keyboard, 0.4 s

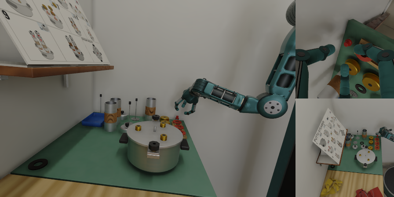R 226 247 862, -19 83 52, -31 45 -83, 42, tips 0 -30 152, 25 14 152, -26 15 152. Base. Camera 341, 2 22 97, 100 -7 0

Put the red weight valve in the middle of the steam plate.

> a11 f17 w6 i1 e8 l2 x22 thumb 0 5 -2 index -5 -3 -2 middle 6 -3 -2
